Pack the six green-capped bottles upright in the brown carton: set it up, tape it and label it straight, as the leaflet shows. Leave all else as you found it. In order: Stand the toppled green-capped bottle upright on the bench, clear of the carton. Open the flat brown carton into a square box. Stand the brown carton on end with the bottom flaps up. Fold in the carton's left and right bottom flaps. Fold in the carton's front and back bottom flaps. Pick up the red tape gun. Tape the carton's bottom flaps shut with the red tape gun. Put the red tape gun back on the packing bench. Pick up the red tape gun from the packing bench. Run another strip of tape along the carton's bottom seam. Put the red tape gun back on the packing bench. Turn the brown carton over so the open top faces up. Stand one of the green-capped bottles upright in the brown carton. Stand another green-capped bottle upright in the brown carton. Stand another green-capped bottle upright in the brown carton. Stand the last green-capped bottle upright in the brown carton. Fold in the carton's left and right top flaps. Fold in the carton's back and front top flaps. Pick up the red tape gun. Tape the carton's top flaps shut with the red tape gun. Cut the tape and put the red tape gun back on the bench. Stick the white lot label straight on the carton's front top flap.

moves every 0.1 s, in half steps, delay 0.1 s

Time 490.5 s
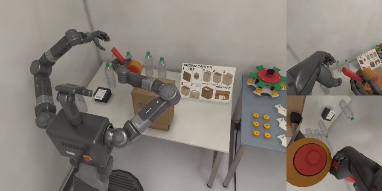C547 R449731547524495597425562523016t517531625i520562625m504562625r488561621l472559609e516711451 L425699552551585511470530410057t515489625i521417625m504417625r488416621l473414609e329712515

R465522507490500465500t509532485i500486495e448460534
R456530512490500465500
R452532514490500465500t507531486i499485495
R451534511490500465500 L498498499
R450532510491500464500
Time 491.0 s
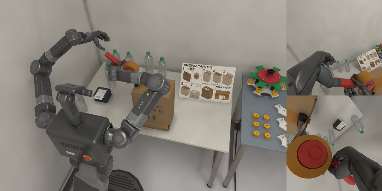C547 R439738550523496597449585515016t519532624i521564625m504562626r487561621l473559608e502701460 L425699552551585511470530410057t515489625i521417625m504417625r488416621l473414609e328712515

R450530510491500464500t505531486m501491496e416478541
R450530510490500465500e414480537
R451530511490500465500
R453530510490500465500t503530487i499483494
R455534509490500465500m500490496l500501501
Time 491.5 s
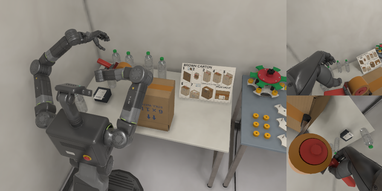C547 R426747553522497598481598507015t520533624i521565626m504562626r488560621l473557608e480696470 L425699552551585511470530410057t515489625i521417625m504417625r488416621l473414609e328712515

R461534509490498465500t496526489i500477492m500491496r500498500e426520535
R471538507491498464500t486521491i503477493m500497499e442540540
R483548501490500463500t484521491i503475493e460558545
R493554499489500460500t483521490i502477493r500498500e468566544
R497558497489500460500t482521490e471570541
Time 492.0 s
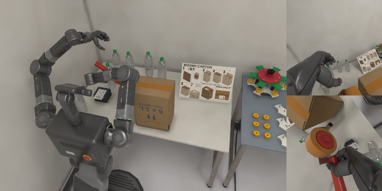C547 R417759556521499598513599498009t531540622i519570626m504557624r488557620l473559609e463704480 L424699552551585511470530410057t515489625i521417625m504417625r488416621l473414609e329712515

R497560497490500463500e472574536
R498560496490500463500t483522489i501474491m501494497r500498500e470576532
R498560496488500461500t483522490i501473491e470574527
R498558496488500461500t482522489e469580524
R497558497490500463500e470584520
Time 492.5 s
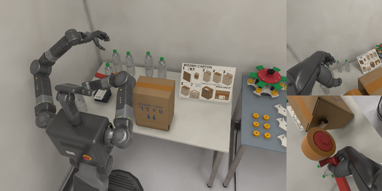C547 R416775556521501598546588489012t526538623i519570626m504561625r488555620l473559609e456723489 L425699552551585511470530410057t515489625i521417625m504417625r488416621l473414609e328712515

R497560497490500463500t483522489i501473491m501490496r500501500e467582514
R500548497492500469500e472562508
R500524497496500483500t484523489r501498499e483534501
R501502496498500493500i501475491r501495498
hold
